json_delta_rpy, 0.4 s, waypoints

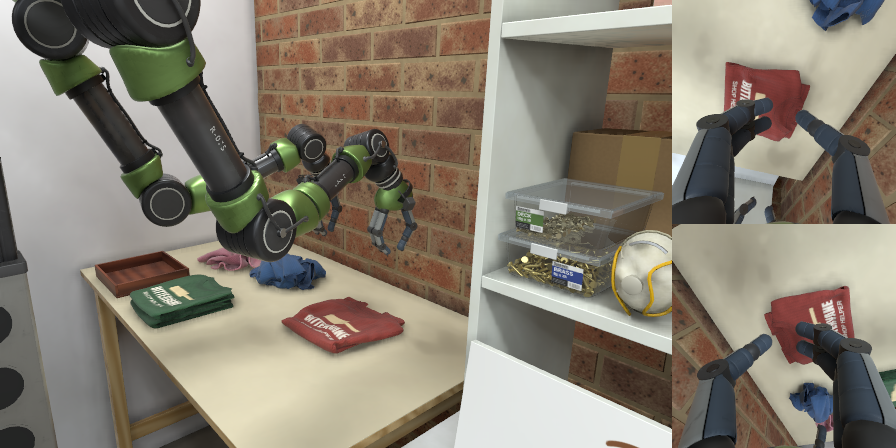R 653 -104 231, 0 0 -100, -97 24 0, 26, tips 0 -22 145, 12 21 147, -12 21 147. L 629 114 229, 0 0 -100, 97 24 0, 25, tips 0 22 146, 12 -20 146, -12 -21 146. Base. Camera -131 -867 587, 61 75 -27, 78 -63 0

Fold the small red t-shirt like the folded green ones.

{"right": {"position": {"x": 0.0, "y": 0.3, "z": -101.6}, "rotation": {"roll": 0.0, "pitch": -0.1, "yaw": 0.0}, "thumb": {"thumb_x": 0.0, "thumb_y": 0.2, "thumb_z": 0.2}, "index": {"index_x": 0.0, "index_y": 0.4, "index_z": 0.4}, "middle": {"middle_x": 0.0, "middle_y": 0.0, "middle_z": 0.4}}, "left": {"position": {"x": -0.2, "y": 0.6, "z": -100.4}, "rotation": {"roll": 0.0, "pitch": -0.1, "yaw": 0.0}, "thumb": {"thumb_x": 0.0, "thumb_y": -0.1, "thumb_z": 0.0}, "index": {"index_x": 0.0, "index_y": -0.1, "index_z": 0.0}, "middle": {"middle_x": 0.0, "middle_y": -0.4, "middle_z": 0.1}}, "base": {"forward": -0.1, "left": 0.0, "turn_left": 0.0}}
